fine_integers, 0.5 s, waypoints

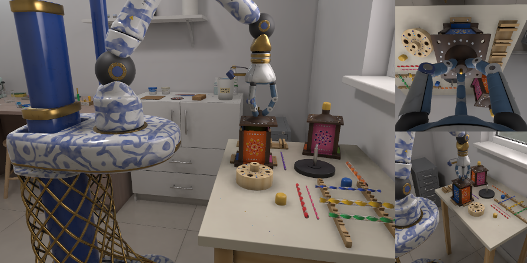R 467 133 169, 1 0 -100, 50 87 1, 18, tips 0 -17 146, 15 8 146, -14 8 146. Base. Camera 463 -757 363, -20 94 -28, 98 21 -2
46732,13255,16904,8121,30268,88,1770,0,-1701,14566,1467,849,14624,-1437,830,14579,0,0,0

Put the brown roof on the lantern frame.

45869,13172,16096,8158,30355,177,276,0,-122,13745,-648,-408,13293,547,-281,13387,12,12,1
